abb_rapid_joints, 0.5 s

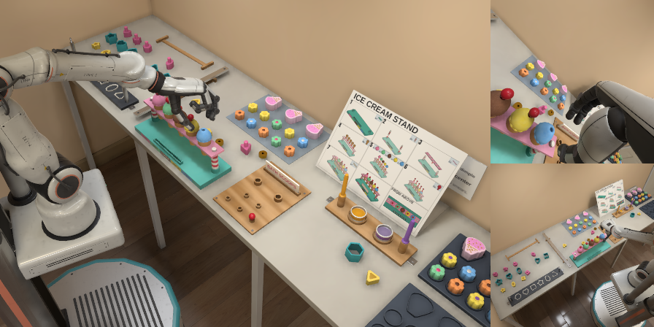R joints -26 -17 136 -70 36 49, 525 102 230, 22 -29 -93, 97 15 18, 52, tips 21 29 177, 33 103 178, 9 103 178, -14 57 94, -30 56 84. Torso joints 482. Base. Camera 152 -1036 1204, 30 64 -70, 90 -43 0
MoveAbsJ [-25.6,-16.9,136.1,-70.1,36.3,48.6], vmax, fine, tool0;
g_MoveTo 52.2;
Set_thumb [20.7,29.4,176.6];
Set_index [33.4,102.5,177.8];
Set_middle [8.7,103.4,177.7];
Set_ring [-14.1,57.0,93.8];
Set_little [-30.3,55.5,84.0];
Set_torso [482.3];
Set_base [0.0,0.0,0.0];

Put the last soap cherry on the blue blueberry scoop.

MoveAbsJ [-2.9,-16.5,136.2,-33.9,18.9,6.6], vmax, fine, tool0;
Set_thumb [20.8,29.4,176.7];
Set_ring [-14.2,57.6,93.4];
Set_little [-30.3,55.5,85.0];
